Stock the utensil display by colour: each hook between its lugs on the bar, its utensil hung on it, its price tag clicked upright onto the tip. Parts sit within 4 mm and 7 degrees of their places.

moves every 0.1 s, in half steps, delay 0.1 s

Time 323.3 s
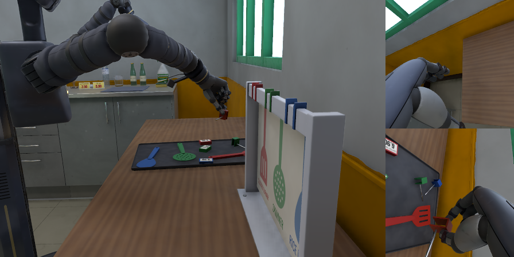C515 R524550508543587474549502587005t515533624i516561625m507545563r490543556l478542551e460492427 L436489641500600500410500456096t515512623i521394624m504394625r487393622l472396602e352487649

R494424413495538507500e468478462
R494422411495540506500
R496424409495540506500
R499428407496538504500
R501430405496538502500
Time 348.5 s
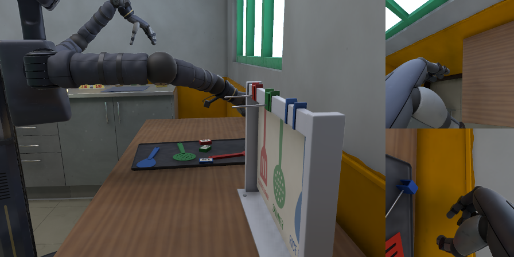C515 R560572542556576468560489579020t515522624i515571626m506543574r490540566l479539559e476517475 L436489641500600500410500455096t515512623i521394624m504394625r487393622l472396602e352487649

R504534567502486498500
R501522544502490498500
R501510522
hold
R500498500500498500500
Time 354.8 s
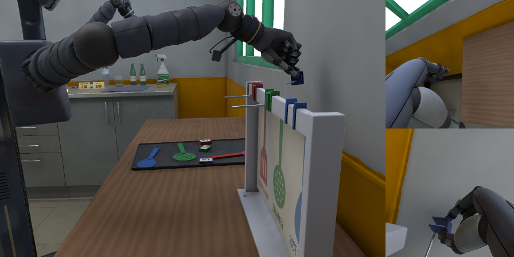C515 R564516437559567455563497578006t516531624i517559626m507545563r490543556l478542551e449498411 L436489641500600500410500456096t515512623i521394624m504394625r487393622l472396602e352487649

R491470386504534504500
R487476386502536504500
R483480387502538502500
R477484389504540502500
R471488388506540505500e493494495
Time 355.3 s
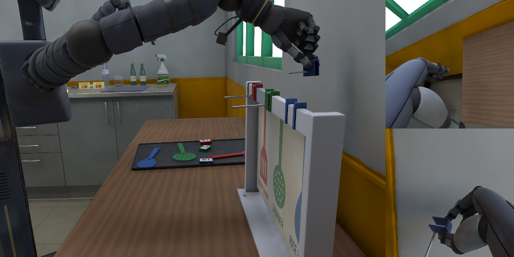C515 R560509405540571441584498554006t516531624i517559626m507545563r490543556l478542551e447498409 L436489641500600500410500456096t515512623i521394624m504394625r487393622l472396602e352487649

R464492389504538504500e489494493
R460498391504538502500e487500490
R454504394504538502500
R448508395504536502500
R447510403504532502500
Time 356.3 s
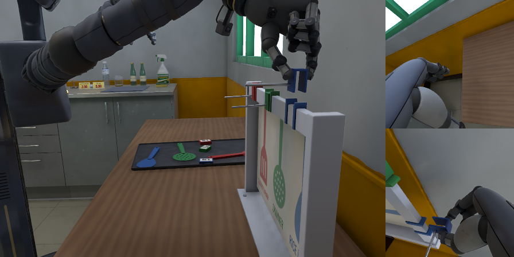C515 R537511358501577436600500502006t516531624i517559626m507545563r490543556l478542551e441501404 L436489641500600500410500456096t515512623i521394624m504394625r487393622l472396602e352487649

hold
hold
hold
R500502500
R498506500498498498500
R498512500
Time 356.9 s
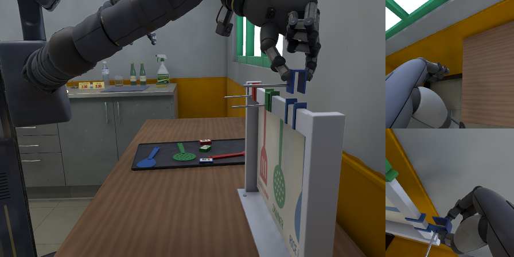C515 R537512358502576435600499501006t516531624i517559626m507545563r490543556l478542551e440502403 L436489641500600500410500456096t515512623i521394624m504394625r487393622l472396602e352487649

R498516500498498498500
R500518500498498498500t503516495
R500520500
R500524500
R500526502500500498500
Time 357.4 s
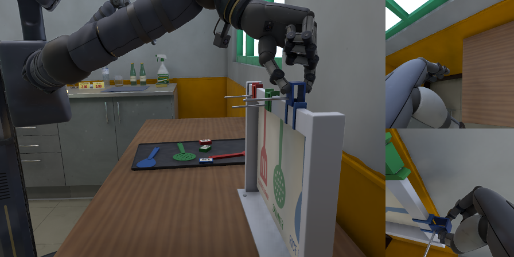C515 R537517358504575434600497503006t517531624i517559626m507545563r490543556l478542551e438506401 L436489641500600500410500456096t515512623i521394624m504394625r487393622l472396602e352487649

R498530500
R498530500500500498500
R500522500
R500514500
R500506502
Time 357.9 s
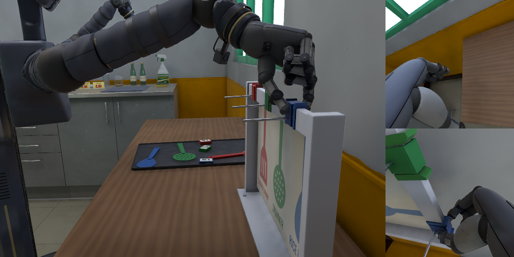C515 R537523357505575434600496503006t517531624i517559626m507545563r490543556l478542551e436509400 L436489641500600500410500456096t515512623i521394624m504394625r487393622l472396602e352487649

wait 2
Rt502512497i501488496
Rt501504499i500496499
Rt500499500i500501500
Rt500498500i500502500
Rt500497500i500503500
Rt500496500i500504500
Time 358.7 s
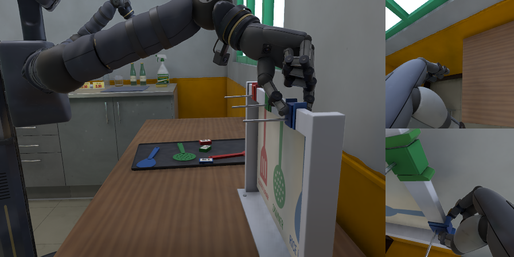C515 R537523358505575434600496503009t516529624i516562626m507545563r490543556l478542551e436510400 L436489641500600500410500456096t515512623i521394624m504394625r487393622l472396602e352487649

Rt500492500i500510500m500501503r500498504l500498503
Rt500495500i499508499m500500506r500499503l500499503
Rm500500506r500498506l501498505
Rm500500506r500499504l500499503
Rt499500500m500499505
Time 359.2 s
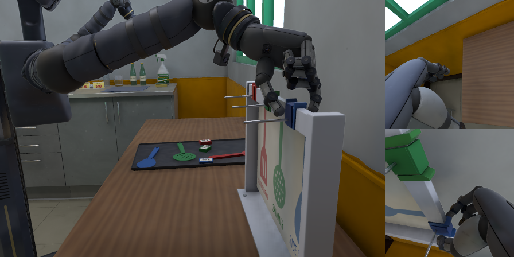C515 R537524358505575434600496503021t516522624i516571625m507545569r490540561l478540555e436510400 L436489641500600500410500456096t515512623i521394624m504394625r487393622l472396602e352487649

Rr500500502l500500502
Rm499499502r500500502
R498500500r500500502
Rm500500501r500500502l501500502
R500496500r500500502
R500490500
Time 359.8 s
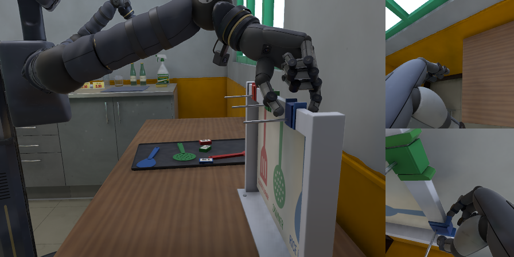C515 R537524358505575434600496503020t515522624i516572625m506543574r490540565l479540558e436510400 L436489641500600500410500456096t515512623i521394624m504394625r487393622l472396602e352487649

R500480500l500499501
R500470500500500502500
R500464500
R500464500
R500470500
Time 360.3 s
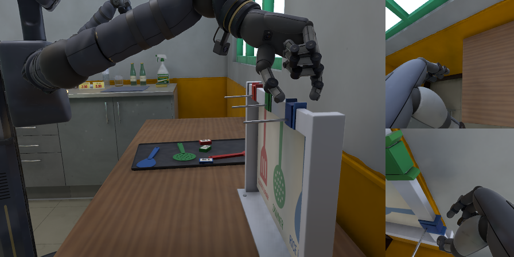C515 R537517357504575434600497503020t515522624i516572625m506543574r490540566l479539560e438506401 L436489641500600500410500456096t515512623i521394624m504394625r487393622l472396602e352487649

R500478500
hold
hold
R500500500
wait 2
Rt500497501i499505501
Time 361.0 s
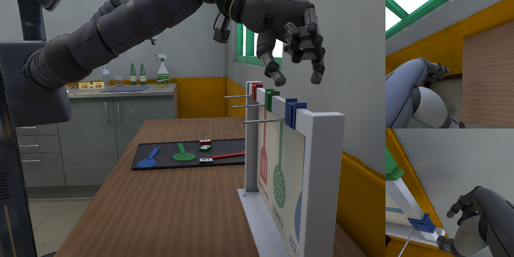C515 R537513358504575434600497503020t515522624i516572625m506543574r490540566l479539560e439505402 L436489641500600500410500456096t515512623i521394624m504394625r487393622l472396602e352487649

Rt500486502i499516502
Rt500475501i499523501
Rt500472498i500526497
Rt501480497i501518497
hold
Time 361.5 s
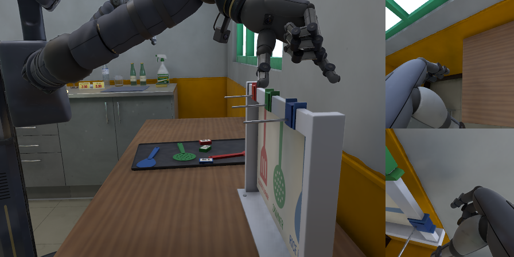C515 R537513358504575434600497503069t515490624i515605624m506543574r490540566l479539560e439505402 L436489641500600500410500456096t515512623i521394624m504394625r487393622l472396602e352487649

Rt500496499
hold
hold
R495498511502500500500t500504501i500496501
R487494529t500512501i500488501
R478492552504498500500t500513501i500488500
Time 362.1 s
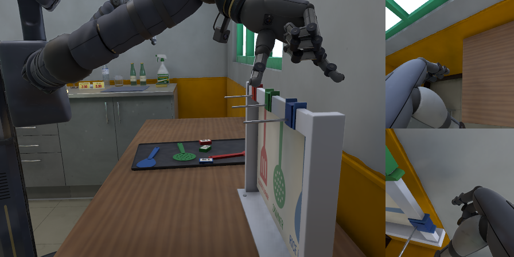C515 R536513359504576435600497503067t515489623i515600626m506543574r490540566l479539560e438506401 L436489641500600500410500456096t515512623i521394624m504394625r487393622l472396602e352487649

R469490575506498501500t500512501i500492498
R461490596508498499500t500506499i500490487
R457492610510498499500t500503497i501488483
R456498616510498501500t500506492i501490485
R458504618510498501500t501511484i501491494
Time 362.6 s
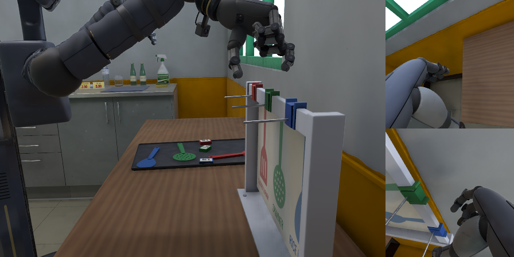C515 R527511383506580440600496505041t515505624i516578611m506543574r490540566l479539560e432512398 L436489641500600500410500456096t515512623i521394624m504394625r487393622l472396602e352487649

R458510618510496501500t500510485i500497499
R460514618510496501500t500510490i500495500
R462518618510498501500t500505499i500499500
R464522619510498501500t500500501i501495499m500500499r500500499l500501499
R466528619508498501500t500501499i500499500m499500500r499500500l500501500
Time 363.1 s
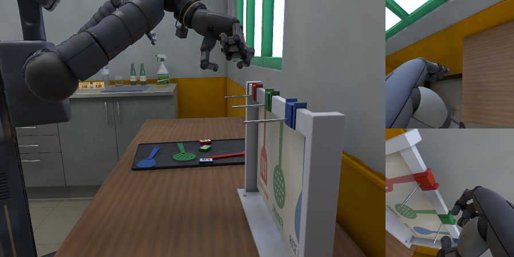C515 R516514414508584446600495507023t516519608i517571608m506543574r490540566l479539560e432513398 L436489641500600500410500456096t515512623i521394624m504394625r487393622l472396602e352487649

R468532619508498503500i500499500
R469536615508498503500t500499498i500499500e524472517
R469540613508496501500t501502498i501495498m501500498r500500498l501500499e524462517 Le498496500
R469546613508496501500t500502500i500499500m501500500r501500500l501499500
R469548613508498501500t500505499i500498499m500500499r500500499l500500499
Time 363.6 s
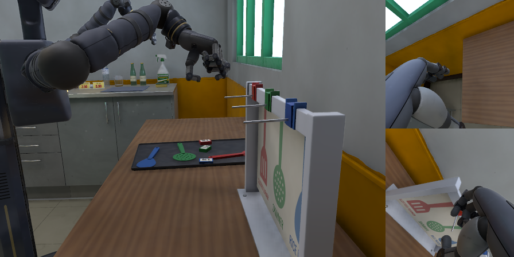C515 R508524445509587452599495509019t516521606i517567606m506543573r490540565l479540559e439504402 L436489641500600500410500455096t515512623i521394624m504394625r487393622l472396602e352487649

R471554611506498503500t500503500i499503501m500500501r500500501l500500501
R475556610506498503500
R475562608506498503500
R474564604506498503500e556458569
R474566600506498503500e557464581
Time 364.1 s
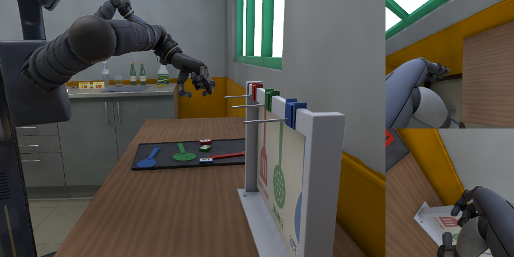C515 R500539475508589456599496511017t516524606i517570608m506543574r490540566l479539560e453492417 L436489641500600500410500456096t515512623i521394624m504394625r487393622l472396602e352487649

R474568600506498501500e558476589
R477574598504498500500e559492595
R477576596504498502500e557504603
R477580592504498502500e550512604
R478582590504496502500e542522608
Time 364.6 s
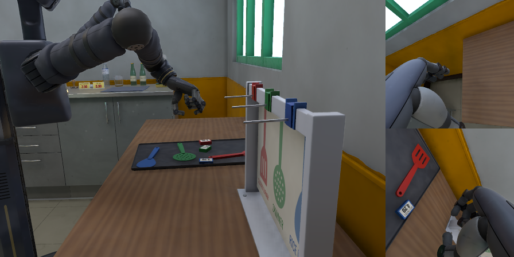C515 R494559501508591459599497512017t516524606i517570608m506543574r490540566l479539560e468490444 L436489641500600500410500456096t515512623i521394624m504394625r487393622l472396602e352487649

R478586586502496502500e536534607
R478586582e528542606
R479580574502498502500
R483570560
R487550543500498502500
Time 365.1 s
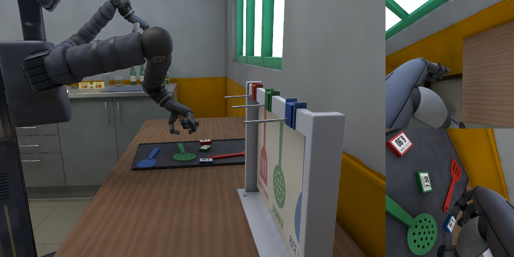C515 R488581523507591459599499515017t516524606i517570608m506543574r490540566l479539560e475501470 L436489641500600500410500456096t515512623i521394624m504394625r487393622l472396602e352487649

R491530525
R497512512
R498504502
hold
R500500498
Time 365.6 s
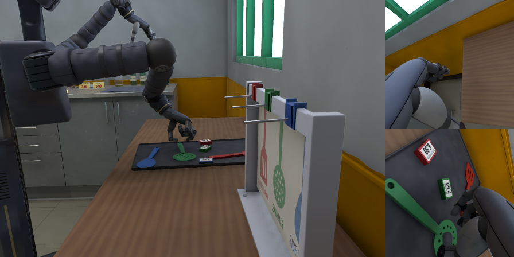C515 R486587528506591459599500515017t516524606i517570608m506543574r490540566l479539560e476504474 L436489641500600500410500456096t515512623i521394624m504394625r487393622l472396602e352487649

hold
hold
R500504500
R500510500
R500520500
R500528500
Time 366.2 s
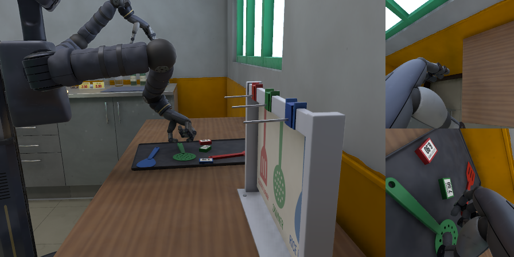C515 R486588528506591459599500515017t516524606i517570608m506543574r490540566l479539560e476506475 L436489641500600500410500456096t515512623i521394624m504394625r487393622l472396602e352487649

R498534500
R498532500e501514508
R500526500e501508506
R500522500
R500514500
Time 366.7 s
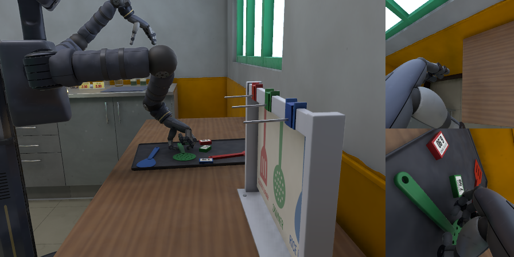C515 R486596528506591459599500515017t516524606i517570608m506543574r490540566l479539560e476510477 L436489641500600500410500456096t515512623i521394624m504394625r487393622l472396602e351486649

R500508500
R500502500
hold
hold
Rt501505500i501496500
hold
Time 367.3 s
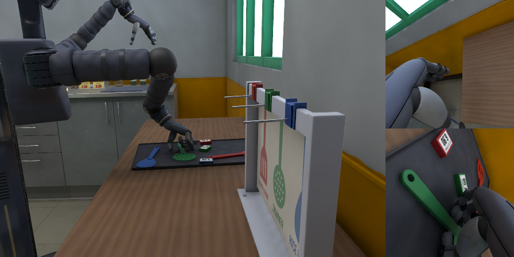C515 R486598528507591459599500515016t517525606i517569607m506543574r490540566l479539560e476511477 L436489641500600500410500456096t515512623i521394624m504394625r487393622l472396602e351486649

Ri501496500
Ri500496501
Rt500501500i500496501
Rt500502500i500496501
Rt500503500i500496500
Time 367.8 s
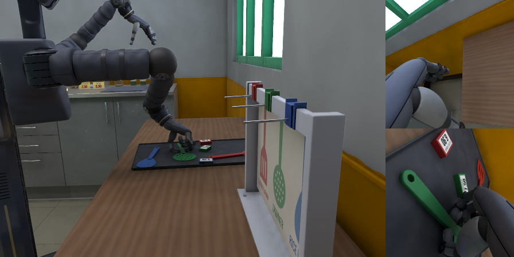C515 R486598528507591459599500515008t517530606i518563607m506543574r490540566l479539560e476511477 L436489641500600500410500456096t515512623i521394624m504394625r487393622l472396602e351486649

Rt500503500i500495500
Rt500501500i500500501
Rt500501499i500498499r500500499l500500499
Rt501504497i501495497m500500497r500500497l500500497
Rt501507497i501493497l501500497
Rt501504498i501495498m500500497r500500497
Rt500505498i501494498m500500497r500500497l501501498
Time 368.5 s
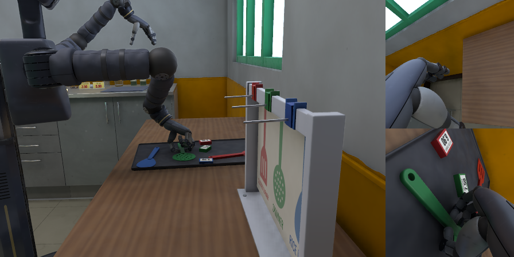C515 R486598528507591459599500515004t518532606i518561607m506543570r490540563l479539557e476511477 L436489641500600500410500456096t515512623i521394624m504394625r487393622l472396602e351486649

Rm500500497l501500498
Rt500507497i501492497m500500497r500500497l500500498
Rm500500497l500500498
R500500498t500505498i501493498m500500497r500501497l500500498
R500498498t500504498i501494498m500500497l500501498
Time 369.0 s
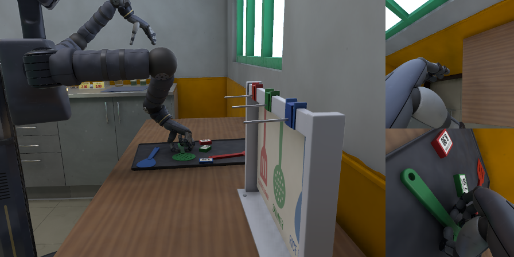C515 R486598528507591459599500515004t518532606i518561607m507543566r490540559l479540554e476511477 L436489641500600500410500456096t515512623i521394624m504394625r487393622l472396602e351486649

R500490498i501495498r500501498l500501498
R500476500t500502499i501496499m500501498r500501499
R505462494502502498500t500501499i501497499m500501500r500502500
R512454481504506496500i500497499m500500502r500501501l500500501
R523452460509512493500m500500503r500500502l500500502
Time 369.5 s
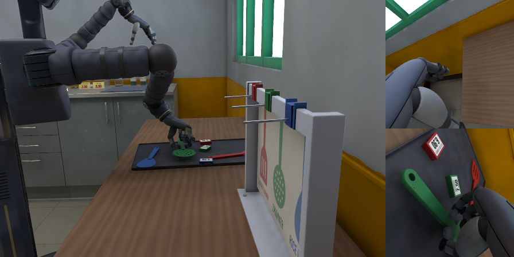C515 R488591526507592461599498513005t518532606i518561608m507544564r490542558l478541552e476507473 L436489641500600500410500456096t515512623i521394624m504394625r487393622l472396602e351486649

R533454437514518487500m500500503e496470427
R542458416518524484500e491474406
R544464400520528480500e482482393
R539468390523530478500m500500501r499500501l501499501
R533468387525532479500
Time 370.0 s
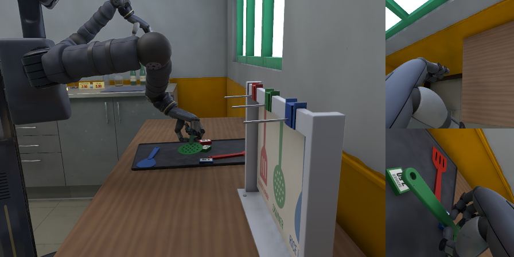C515 R498580504514596475598483490005t518532606i518561608m507544567r490542559l478540554e472501447 L436489641500600500410500455096t515512623i521394624m504394625r487393622l472396602e351486649

R527470386527532479500
R521472384527532477500e433532367
R518472381527532475500e420532374
R512474381529532475500e405534380
R510476382531530475500e394536389
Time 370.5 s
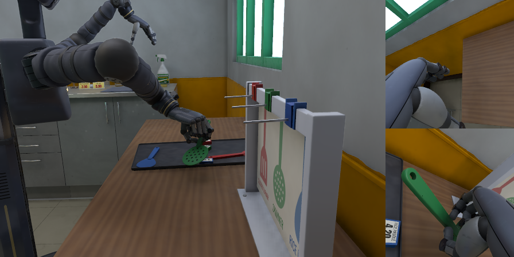C515 R504572474530595494585471456005t518532606i518561608m507544568r490542560l479540555e453508413 L436489641500600500410500456096t515512623i521394624m504394625r487393622l472396602e351486649

R506478380531530475500
R504476380529532473500
R501478383530532471500
R503480386531530471500
R503480388531528471500
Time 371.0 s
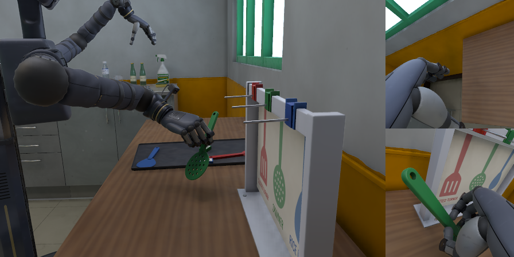C515 R507566443553584509560470426005t518532606i518561608m507544568r490542560l479540555e421516393 L436489641500600500410500456096t515512623i521394624m504394625r487393622l472396602e351486649

R505482390530528471500e400528476
R506482392530530471500
R508484394530530469500
R510484396528530469500e440530497
R511484401528530469500e449544502
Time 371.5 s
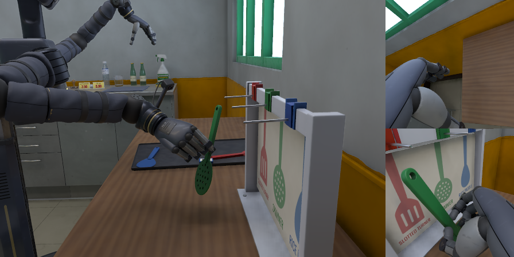C515 R509560414577563512530481407005t518532606i518561608m507544568r490542560l479540555e399523389 L436489641500600500410500456096t515512623i521394624m504394625r487393622l472396602e351486649

R515484403528530469500e467544506
R518484412526528471500
R517488423521524474500
R515490441514520480500
R510492463510514487500
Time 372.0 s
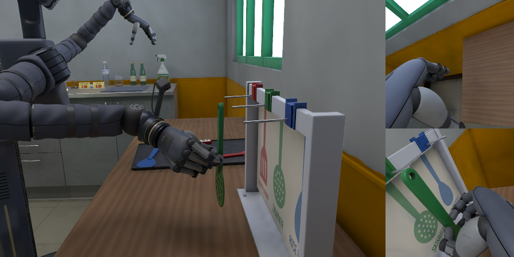C515 R514556392591540503504497400005t518532606i518561608m507544568r490542560l479540555e394532390 L436489641500600500410500456096t515512623i521394624m504394625r487393622l472396602e351486649

R506494481505508493500
hold
hold
R500500502500500500500
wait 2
R502500500500502500500
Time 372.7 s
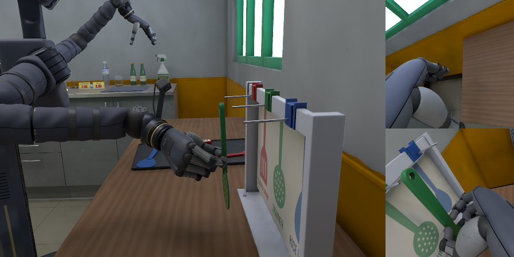C515 R515555389593537501501500400005t518532606i518561608m507544568r490542560l479540555e395533391 L436489641500600500410500456096t515512623i521394624m504394625r487393622l472396602e351486649

R506500501498506500500
R512500501496508502500
R516500502494506501500
R516500502496504500500
R514498500498504500500
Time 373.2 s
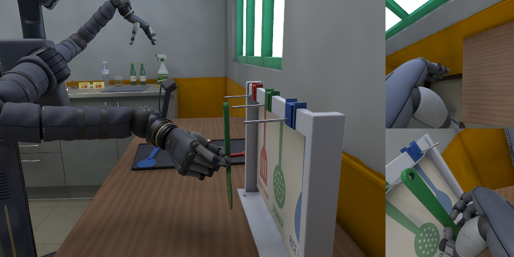C515 R518555389593537495496497400005t518532606i518561608m507544568r490542560l479540555e401532391 L436489641500600500410500456096t515512623i521394624m504394625r487393622l472396602e351486649

R512498499
R514500498
R518498498
R526498499
R532498502
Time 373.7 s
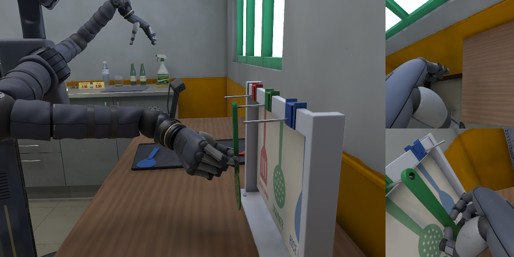C515 R522555389593537494495496400005t518532606i518561608m507544568r490542560l479540555e406530391 L436489641500600500410500456096t515512623i521394624m504394625r487393622l472396602e351486649

R530500503
R524500505
R516502502
R508504501
R502504500
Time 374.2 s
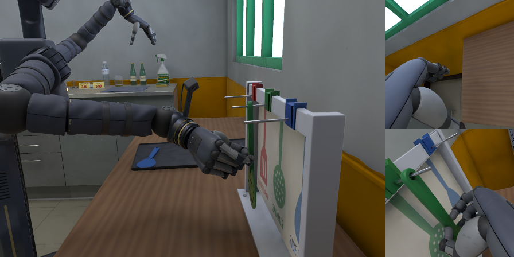C515 R529555389592537494495496400005t518532606i518561608m507544568r490542560l479540555e412527392 L436489641500600500410500456096t515512623i521394624m504394625r487393622l472396602e351486649

R500504500
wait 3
Rt499500500i500498499
Rt499500500i500499500
Rt500498500i500502500
Rt500497501i500503500
Rt500496501i500504500
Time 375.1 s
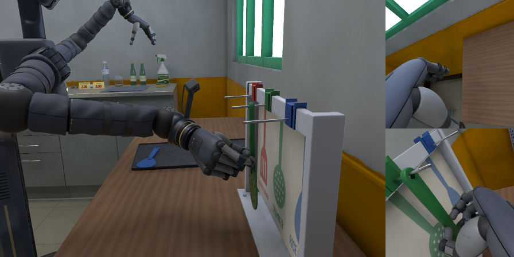C515 R529556389592538494495496400008t518530606i518563608m507544568r490542560l479540555e412527392 L436489641500600500410500456096t515512623i521394624m504394625r487393622l472396602e351486649

Rt499493500i499508499m500500502r500500501l500500501
Rt499495500m500499504r500500502l500499502
Rm500499504l501499503
Rt500499500i500501500m500500503r500500502
Rm500500502r500500502l500500502
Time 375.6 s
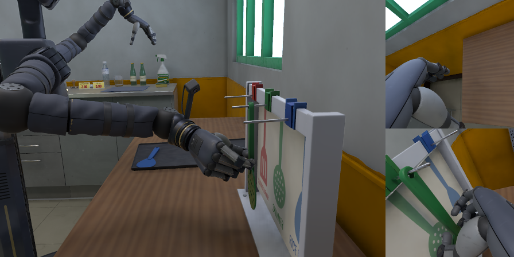C515 R529556389593537494495496400018t517524607i517570607m507543573r490541563l479539558e412527392 L436489641500600500410500456096t515512623i521394624m504394625r487393622l472396602e351486649

Rm500500502r500500502l500500502
Rr500500502
hold
Rr500499501
R498500500
R492500501r500499501
R480500502
R462500502e460524497
